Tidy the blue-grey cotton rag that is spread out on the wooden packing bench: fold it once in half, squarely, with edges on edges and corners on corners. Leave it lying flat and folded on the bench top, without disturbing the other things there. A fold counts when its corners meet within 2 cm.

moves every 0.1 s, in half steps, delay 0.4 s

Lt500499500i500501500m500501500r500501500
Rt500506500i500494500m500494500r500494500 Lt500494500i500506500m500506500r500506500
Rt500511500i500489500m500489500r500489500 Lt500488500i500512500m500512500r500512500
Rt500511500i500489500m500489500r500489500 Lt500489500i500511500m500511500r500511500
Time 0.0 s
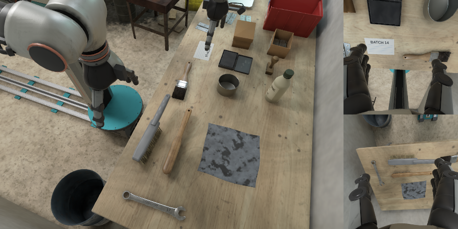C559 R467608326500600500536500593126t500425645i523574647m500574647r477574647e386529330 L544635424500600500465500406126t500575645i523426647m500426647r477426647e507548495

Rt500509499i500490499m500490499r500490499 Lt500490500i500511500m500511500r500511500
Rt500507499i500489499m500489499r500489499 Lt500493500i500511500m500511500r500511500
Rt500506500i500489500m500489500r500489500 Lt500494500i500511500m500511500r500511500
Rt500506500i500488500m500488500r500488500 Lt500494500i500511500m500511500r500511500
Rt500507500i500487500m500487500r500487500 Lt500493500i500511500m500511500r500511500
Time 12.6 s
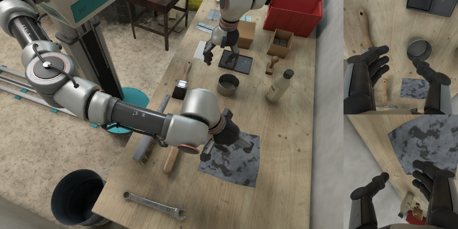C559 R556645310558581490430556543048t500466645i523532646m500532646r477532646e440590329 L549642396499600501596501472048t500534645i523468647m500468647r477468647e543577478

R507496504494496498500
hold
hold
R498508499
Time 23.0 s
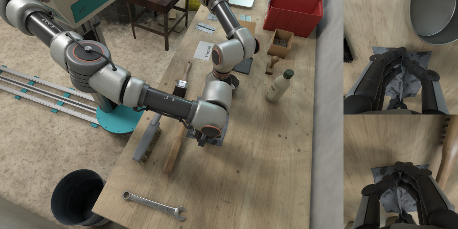C559 R533668329500600500404500529000t500488645i523498646m500505647r477499646e451592339 L545667370501600500596499471000t500513645i523502646m500495648r477501646e525593449

hold
R500500500
hold
hold
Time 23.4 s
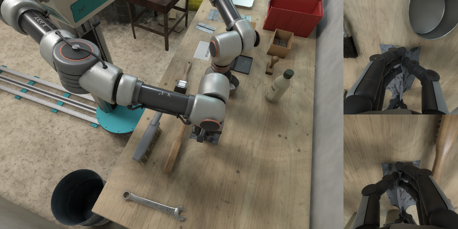C559 R532663329504600499404504529000t500488645i523498646m500505647r477499646e449590337 L545663370504600499596496471000t500513645i523502646m500495648r477501646e526590450

R500500500
hold
hold
hold
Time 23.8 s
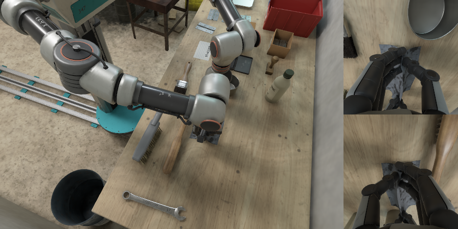C559 R533663329503600499404504529000t500488645i523498646m500505647r477499646e449590337 L545663370503600499596497471000t500513645i523502646m500495648r477501646e526591450

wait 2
R520478495495500488500 L521478494496500486500
R541456489493500475500 L539456488491500474500
R548454485492500471500e487472488 L548454487489500472500
R551464484490500470500 L553464484491500472500
R562476481490500470500 L563476479492500471500
R574484476491500468500 L574484476491500468500
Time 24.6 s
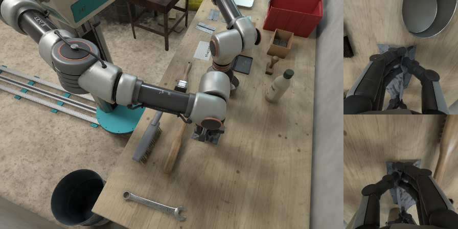C559 R537659327512599496405513529000t500488645i523498646m500505647r477499646e448587335 L550659368513599496595487471000t500513645i523502646m500495648r477501646e527586451

R583492474491500468500 L583490474489500466500
R583494474491500468500 L583492474491500468500
R566496480491502472500 L566496480493500475500
R544498486493502481500 L544498486493502481500
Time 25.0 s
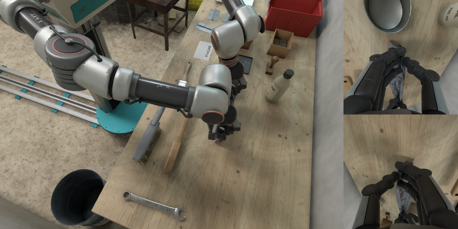C559 R551652323534593490411536527000t500488645i523498646m500505647r477499646e449586336 L564652364534593490589464473000t500513645i523502646m500495648r477501646e526583450

R514506496495500490500 L511506497
R486516504497500495500 L484516506499500496500
R466528511 L464528510
R452538513 L454538514
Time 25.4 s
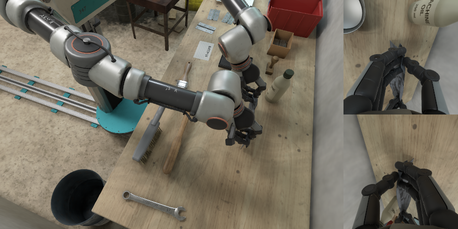C559 R566651319550585485419553525000t500488645i523498646m500505647r477499646e455591343 L578651360551585484581447475000t500513645i523502646m500495648r477501646e522585446

R445546515 L445548515
R441552518 L442552519
R443550517501500502500 L444548519
R452542515 L449542516501500502500
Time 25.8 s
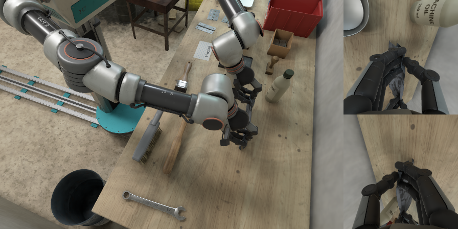C559 R560657321552584484420555524000t500488645i523498646m500505647r477499646e448591335 L572657362552584484580445475000t500513645i523502646m500495648r477501646e525584449

R461532512501498502500 L461532512501500504500e499500498
R470524510 L471526508e497498497
R477518508501500504500 L477518506501500502500e499506498
R484514506503500505500 L484514506501500504500
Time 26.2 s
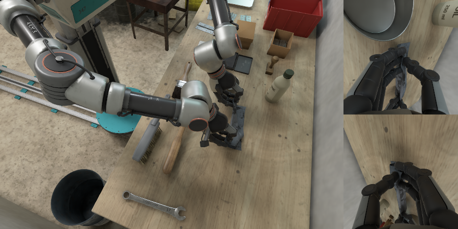C559 R548667324552584484420555525000t500488645i523498646m500505647r477499646e439591328 L560667365552584484580445475000t500513645i523502646m500495648r477501646e527585451

R493508504 L491506504
hold
R500500500 L500500500502500501500
hold
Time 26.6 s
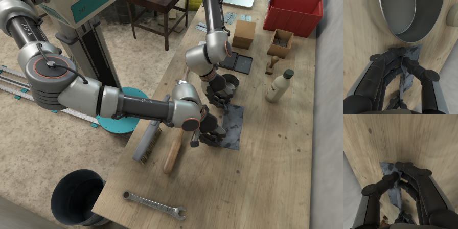C559 R542672326550585485419553525000t500488645i523498646m500505647r477499646e436592326 L554672367550585484581447475000t500513645i523502646m500495648r477501646e527586451

hold
hold
hold
L501500502
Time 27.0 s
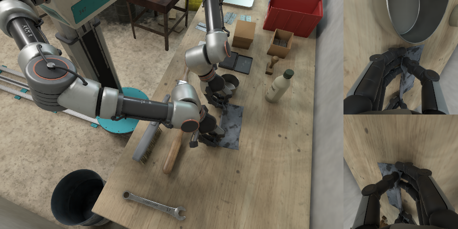C559 R542672326550585485418552525000t500488645i523498646m500505647r477499646e436592326 L554671367550585485582448475000t500513645i523502646m500495648r477501646e527586451

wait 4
Rt500498500m500497499
hold
hold
Rt500498500
hold
Rt500498500
Rm500498499
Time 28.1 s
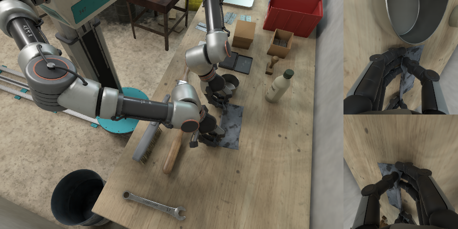C559 R542672326550585485418552525001t500485645i523498646m500504647r477499646e436592326 L554671367550585485582448475000t500513645i523502646m500495648r477501646e527586451

Rt500498500
Rt500498500
Rt500498500
Rt500498500m500499499
Rt500497500
Rt500505500i500514501m500509501r500513501 Lm500505498
Rt500499500i500517501m500515501r500517501 Lt500502500i500490502m500496500r500491502
Rt500494500i500520501m500515501r500521501 Lt500516500i500474502m500486499r500473502
Rt500487500i500519500m500516500r500520500 Lt500525500i500470501m500473499r500470501
Rt500483500i500517500m500518500r500520500 Lt500525499i500469499m500477499r500469499
Rt500483500i500519500m500519500r500519500 Lt500517499i500480499m500482500r500480499
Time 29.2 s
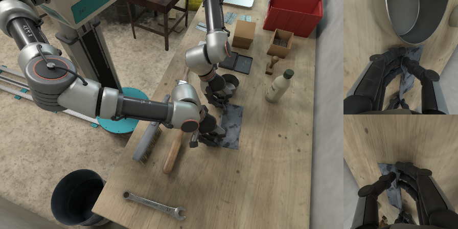C559 R542672326550585485418552525005t500483645i523503646m500505646r477504646e436592326 L554671367550585485582448475000t500513645i523502646m500495648r477501646e527586451

Ri500515500m500516500r500516500 Li500485499m500486499r500485499
Ri500515500m500513500r500515500 Li500487500m500487500r500488500
Ri500513500m500512500r500513500 Li500488500m500488500r500489500
Ri500512500m500511500r500513500 Li500489500m500489500r500489500
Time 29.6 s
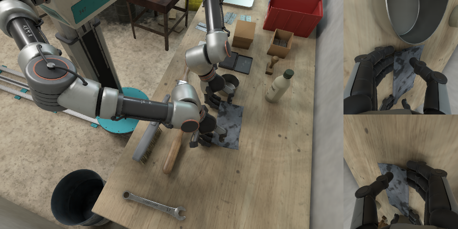C559 R542671326550585485418552525037t500470645i523524646m500525646r477525646e436592326 L555671367550585485582448475043t500534645i523473647m500473647r477472646e527585451

Ri500512501m500510501 Li500489500m500489500r500490501
Rt500499500m500509501r500511501 Li500489501m500489501r500490501
Ri500511501m500509501r500511501 L498512499
Ri500511501m500509501 Li500490501m500490501r500490501
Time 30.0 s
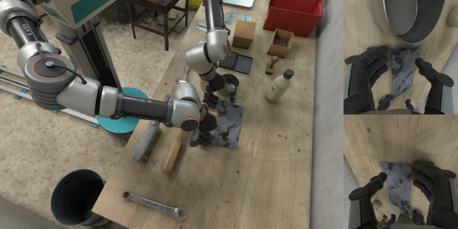C559 R542670326550585485419552525056t500461645i523534646m500535646r477535646e436592326 L555670367550585484582448475057t500540645i523465646m500465646r477465646e527585451

R496514499 Li500490501m500490501
R489514501i500511501m500509501r500510501 L491512502i500489501r500490501
R482512503 L482510503i500489502m500489502r500490502
R480508503m500509501 L480508505r500490502
R483502501r500509502 L482502503m500490501
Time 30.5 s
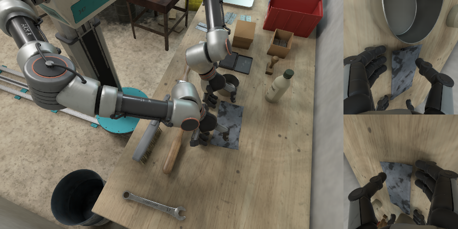C559 R542670326550585485419552525059t500461645i523537646m500537646r477538646e436591326 L555670367550585484582448475059t500540645i523463645m500463646r477463646e527585451

R485486502499500502500r500507501 L485488502
R487468500501500504500m500504500r500505501e492466493 L487468502501500502500
R489446501502500507500i500497500m500497500r500498500e493460494 L489446503502500507500i500501500m500502500r500501500
R486434504502500507500i500492500m500493500r500493500 L488432505502500509500i500507499m500507499r500507499
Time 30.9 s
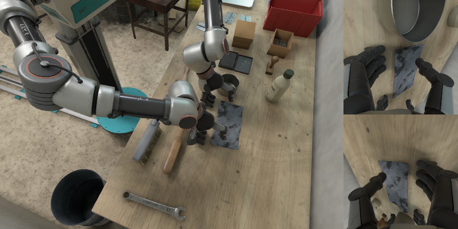C559 R539669327550585485418552525062t500461645i523541647m500540647r477541646e433590324 L552669368550585484582448475062t500540645i523460647m500460647r477460647e528583452

R479436506504500509500r500492499 L482434511502500509500i500508499m500508499r500508499
R476440503504500509500i500494500 L480436513504500509500i500506499
R467444499503500511500m500498499 L474442517505500510500m500503500
R460444494505500512500 L468444524505500512500
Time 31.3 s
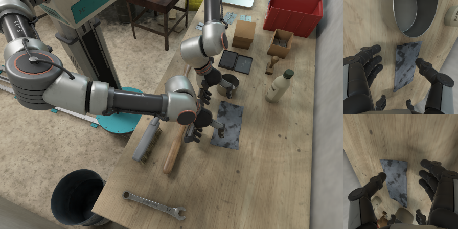C559 R536661327547587486417549525066t500461645i523545647m500544647r477545648e431582322 L549661369547587485583451474068t500540645i523454648m500455647r477455648e529577454

R450444494504500514500 L461444532505500512500i500501500
R443442494504500514500 L457442540504498514500
R436442492504500516500 L452444544504498516500
R436448492506500516500 L452448542506500514500e511462532
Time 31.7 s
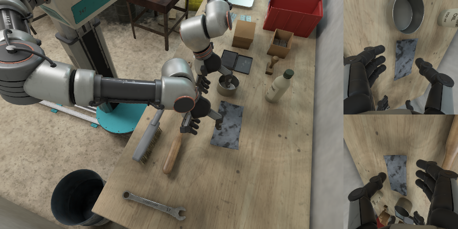C559 R530647328541591488413543526060t500461645i523538647m500538647r477539647e425575320 L543647372540591487587458473061t500540645i523461646m500461646r477461647e532568459

R460468494 L471468527505500510500
R486490498501500504500 L490490507
hold
hold
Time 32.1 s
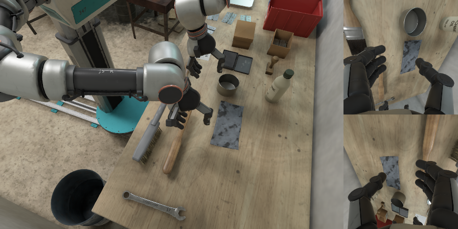C559 R517635326531594490410533527060t500461645i523538647m500538646r477539647e416568317 L533635381531594490590467473060t500540645i523462646m500462646r477462647e535560466

hold
hold
hold
L498500501
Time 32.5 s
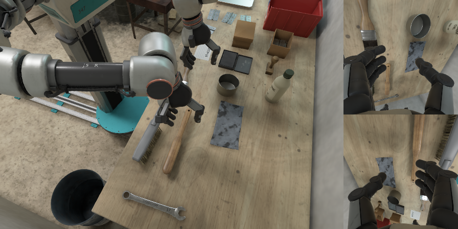C559 R513632326528595491409530528060t500461645i523538647m500538646r477539647e415567316 L531632383528596491591471472060t500540645i523462646m500462646r477462647e535559467

hold
hold
hold
hold
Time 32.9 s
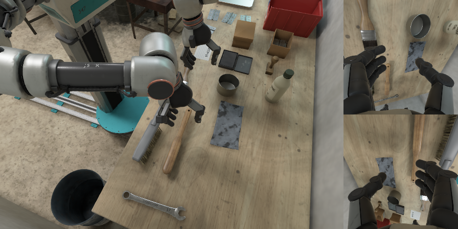C559 R513632326528595491409530528060t500461645i523538647m500538646r477539647e415567316 L531632383528596491591471472060t500540645i523462646m500462646r477462647e535559467

hold
hold
hold
hold
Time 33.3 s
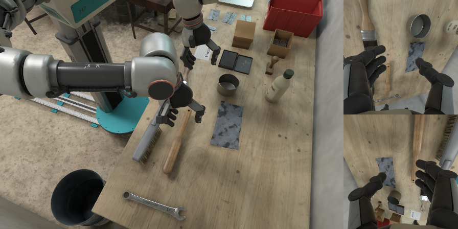C559 R513632326528596491409530528060t500461645i523538647m500538646r477539647e416567316 L530632383528596491591471472060t500540645i523462646m500462646r477462647e535559467

hold
hold
hold
hold
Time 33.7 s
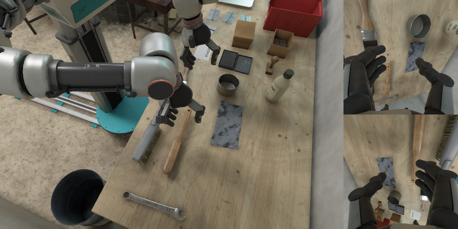C559 R513632326528596491409530528060t500461645i523538647m500538646r477539647e416567316 L530632383528596491591471472060t500540645i523462646m500462646r477462647e535559467

hold
hold
hold
hold
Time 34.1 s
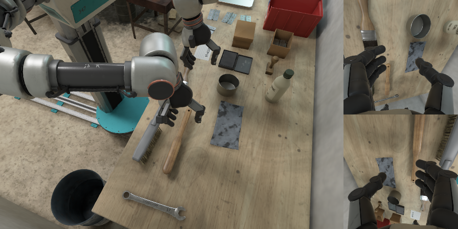C559 R513632326528596491409530528060t500461645i523538647m500538646r477539647e416567316 L531632383528596491591471472060t500540645i523462646m500462646r477462647e535559467

done
